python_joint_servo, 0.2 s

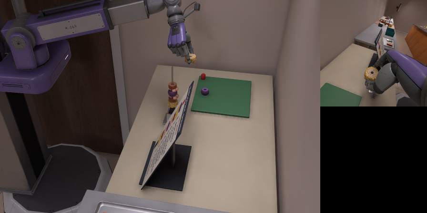R joints -10 101 123 -42 -90 111, 717 -19 285, 41 -5 -91, -12 -99 0, 18, tips 15 18 122, 15 72 123, 7 32 70, -8 28 65, -16 31 56. Torso joints 628. Base. Camera 804 -1246 1030, -13 77 -63, 99 15 -3
arm.servo_j([-0.175, 1.760, 0.123, -0.739, -1.568, 1.943])
arm.gripper.move(0.018)
arm.move_thumb(0.015, 0.018, 0.122)
arm.move_index(0.015, 0.072, 0.123)
arm.move_middle(0.007, 0.032, 0.070)
arm.move_ring(-0.008, 0.028, 0.065)
arm.move_little(-0.016, 0.031, 0.056)
torso.move(0.628)
base.move(0.000, 0.000, 0.000)

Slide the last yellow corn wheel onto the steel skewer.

arm.servo_j([-0.142, 1.804, 0.094, -0.743, -1.608, 1.920])
arm.gripper.move(0.003)
arm.move_thumb(0.016, 0.031, 0.120)
arm.move_index(0.016, 0.059, 0.121)
arm.move_ring(-0.008, 0.028, 0.064)
arm.move_little(-0.016, 0.031, 0.057)
